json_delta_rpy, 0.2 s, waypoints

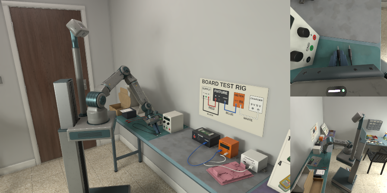R 508 109 19, 36 -41 -84, -75 -66 0, 10. Base. Camera 332 -1324 701, 6 97 -26, 100 -7 -4

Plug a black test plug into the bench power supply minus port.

{"arm": {"position": {"x": -1.1, "y": 2.5, "z": 31.7}, "rotation": {"roll": 0.0, "pitch": 0.0, "yaw": 9.6}, "grip": 0.00}, "base": {"forward": -0.1, "left": 0.0, "turn_left": 0.0}}
